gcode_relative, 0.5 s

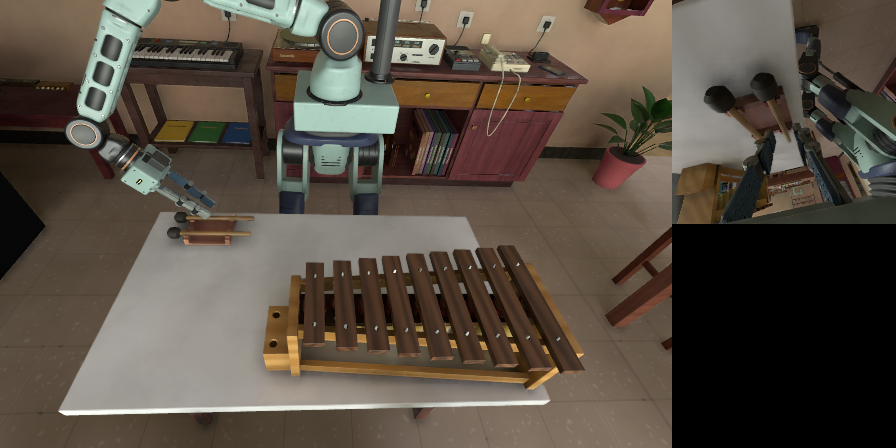R 254 -332 805, 0 68 -73, -100 0 0, 32. Base. Camera 882 -42 1376, -71 6 -71, 3 100 5

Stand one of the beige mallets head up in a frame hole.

G91 G1 X2.0 Y-2.6 Z-7.4 A0.1 B0.5 C0.0 S32.2
